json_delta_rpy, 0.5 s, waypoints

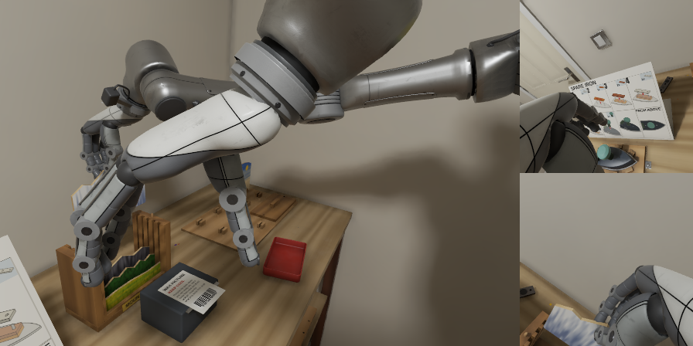R 841 -398 291, 1 6 -100, 82 -57 -3, 0, tips 18 46 133, 26 61 133, 6 61 131, -11 66 131. L 675 -16 369, 0 0 -100, -100 0 0, 104, tips 9 10 133, 25 -112 135, 6 -113 135, -11 -113 131. Base. Camera 662 222 534, -20 -92 -35, -98 18 9

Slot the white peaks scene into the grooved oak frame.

{"right": {"position": {"x": 4.0, "y": 6.1, "z": -12.2}, "rotation": {"roll": -0.1, "pitch": -0.4, "yaw": 0.0}, "thumb": {"thumb_x": 1.8, "thumb_y": 11.2, "thumb_z": -4.6}, "index": {"index_x": -1.7, "index_y": -5.1, "index_z": -2.0}, "middle": {"middle_x": -0.2, "middle_y": -4.8, "middle_z": -2.4}, "ring": {"ring_x": 0.0, "ring_y": 0.6, "ring_z": 0.0}}, "left": {"position": {"x": -0.8, "y": -1.4, "z": 0.5}, "rotation": {"roll": 0.1, "pitch": 0.0, "yaw": 0.0}}}
